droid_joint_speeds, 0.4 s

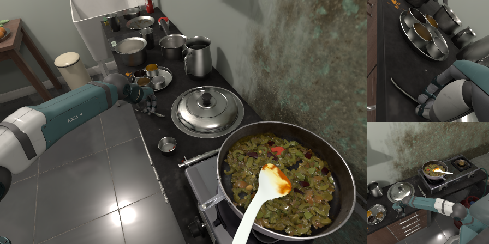R joints -87 51 56 36 -5, 87 749 16, 6 0 -100, -2 100 0, 2, tips 15 38 124, 21 55 125, 4 54 125. Torso joints 477. Camera 482 286 589, -32 58 -74, 92 38 -10

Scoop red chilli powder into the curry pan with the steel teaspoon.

[0.00, 0.00, -0.01, 0.01, 0.00, 1.00, 0.000, 0.011, -0.005, 0.000, -0.008, -0.002, 0.000, -0.005, -0.003, 0.000]
